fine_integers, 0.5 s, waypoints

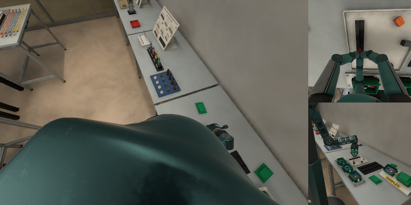R 367 -270 54, 4 4 -100, -97 -24 -4, 4, tips 0 -10 152, 10 6 152, -8 4 152. Base. Camera 86 26 859, 39 19 -90, 43 -90 0
36667,-27013,5420,-24347,19062,-92,358,0,-1022,15221,968,559,15193,-768,443,15183,0,0,0

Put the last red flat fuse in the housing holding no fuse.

30952,-27442,6463,-20656,22927,-423,0,0,-534,15008,564,56,14993,-746,331,15147,-9,1,1
